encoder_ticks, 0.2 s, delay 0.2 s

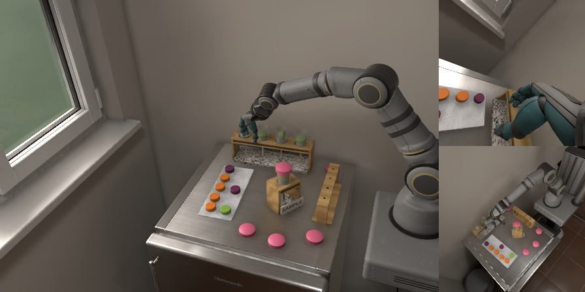R joints 8 30 -6 85 -21 33 38, 596 -154 168, -1 -1 -100, 81 -59 0, 46, tips 13 10 105, 17 69 106, 3 69 106. Torso joints 574. Base. Camera 177 933 906, 37 -75 -55, -92 -39 -8
2144,2388,1982,3014,1804,2423,2484,46,13,10,105,17,69,106,3,69,106,574,0,0,2048

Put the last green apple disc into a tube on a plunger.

1948,2419,1939,3033,1685,2474,2768,46,13,10,105,17,69,106,3,69,105,574,0,0,2048
